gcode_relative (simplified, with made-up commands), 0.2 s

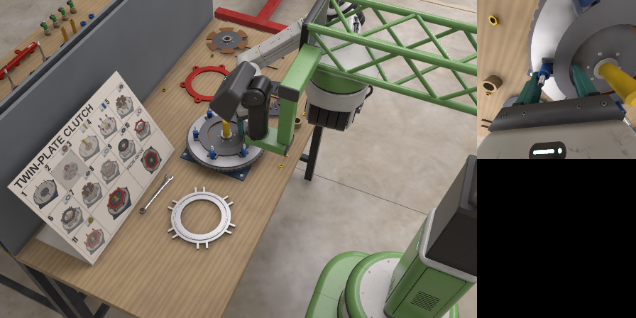R 613 -180 62, -2 -1 -100, 76 65 -3, 61. Base. Camera 205 811 1250, 26 -56 -79, -91 -42 0

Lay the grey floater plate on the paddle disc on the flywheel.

G91 G1 X0.3 Y0.0 Z15.5
